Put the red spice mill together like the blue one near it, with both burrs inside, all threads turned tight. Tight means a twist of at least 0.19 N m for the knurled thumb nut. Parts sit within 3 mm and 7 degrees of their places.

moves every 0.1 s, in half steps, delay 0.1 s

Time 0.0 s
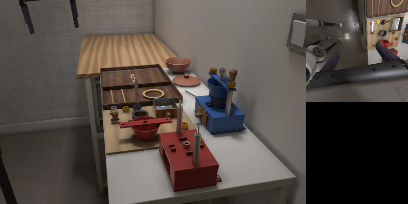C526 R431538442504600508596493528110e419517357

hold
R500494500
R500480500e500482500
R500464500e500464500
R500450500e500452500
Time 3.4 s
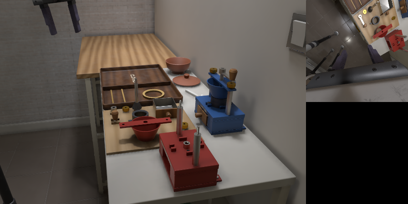C526 R443544441514599504595487472063e421507353

R569592515509568487500e539536513
R569592515510568488500e539538516
R569592515512566486500e542544518
R569592515515564486500e540542521
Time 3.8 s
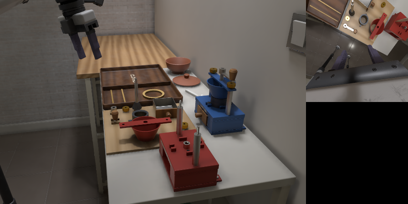C526 R457563444524597501570484430063e429516356

R571592516515564486500e536530523
R569590515516564485500e534528524
R569592515517562486500
R569592512517560486500
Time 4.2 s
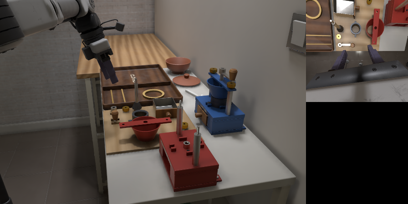C526 R471582447533594498530487406063e437522361

R565590511517554486500
R557582510516546487500
R544566507512532489500
R531546503508520494500
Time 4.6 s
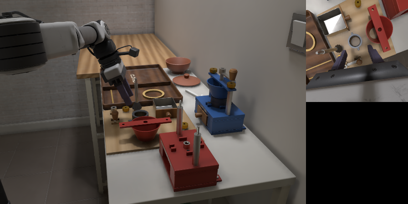C526 R484600450539592495494498400063e443532366

R514524502
hold
R500500500
hold
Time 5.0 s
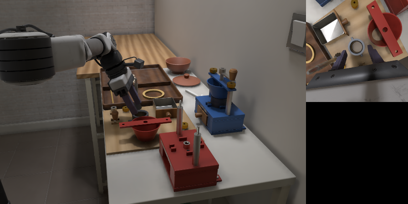C526 R486604450541591495488500401063e443535366

hold
hold
R506516502
R513534503498500499500
R517542502
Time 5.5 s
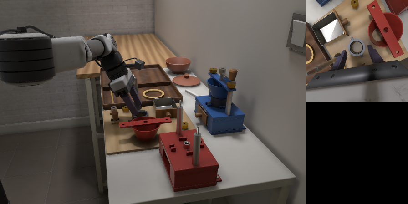C526 R488608450541591495488500401063e444536367

R516536500
R510520498
hold
hold
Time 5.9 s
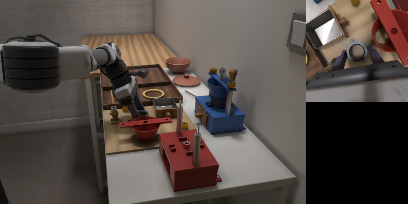C526 R490612450541591495488500401063e445539368

R500500500500500500460
R500500500500500500460
R500500500500500500460
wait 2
R500500500500500500490
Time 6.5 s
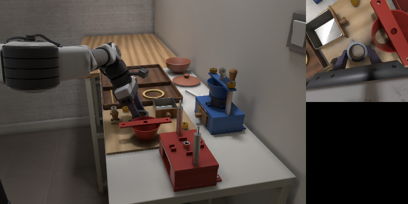C526 R490612450541591495488500401056e445539368

R500500500500500500490
R500500500500500500490
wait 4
R500480500
R500454500
R500420500
R501398498
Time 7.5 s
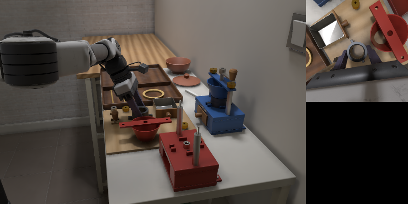C526 R490604450541591495488500401056e444535367

R506388490
R515392473
R528404450
R537418429
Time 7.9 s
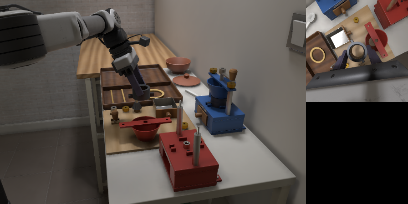C526 R493583445541591495489499401056e439524363

R546436416
R550450411
R553460405
R552464403
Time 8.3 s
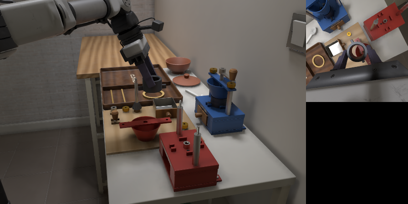C526 R503571427541591495489500401056e430522354

R554470401
R554474401
R554486401
R552500403
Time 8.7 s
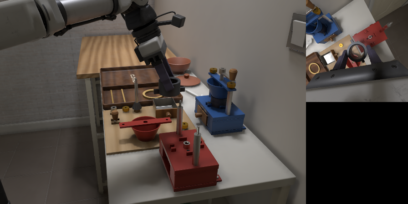C526 R514567406541591495489500401056e425523348

R544526419
R533546441
R517562468
R507568485
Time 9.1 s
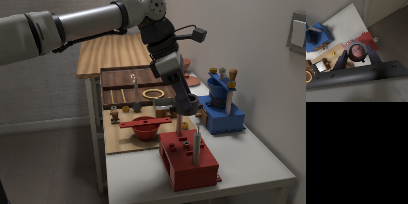C526 R522575393541591495489500401056e423529346

R501570496
R500566500
R497556500
R499542502
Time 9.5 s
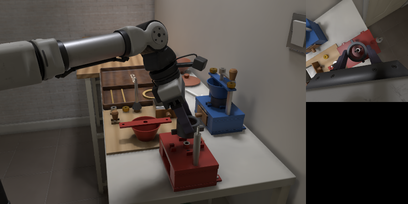C526 R522589393541591495489500401056e424536345

R499524502
R499510502
hold
hold
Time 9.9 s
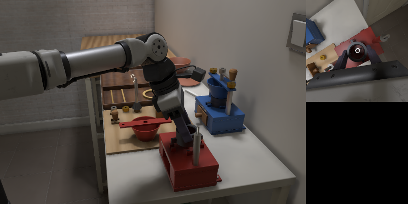C526 R522593393541591495489500401056e424538344

hold
R500498500
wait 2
R500506500500502500500
R500512503
R500516503
R499516502
